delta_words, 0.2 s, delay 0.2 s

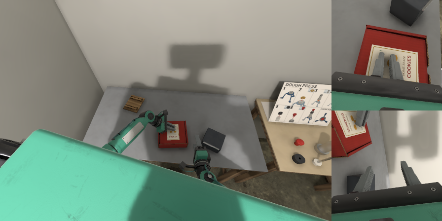R 157 701 283, -2 31 95, 0 -95 31, 60. L 48 829 430, 75 66 2, 2 1 -100, 12. Base. Camera 917, 0 83 57, 100 0 0

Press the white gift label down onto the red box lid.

R right 0 L left 1 down 4 away 26 tipleft 1 B500500500
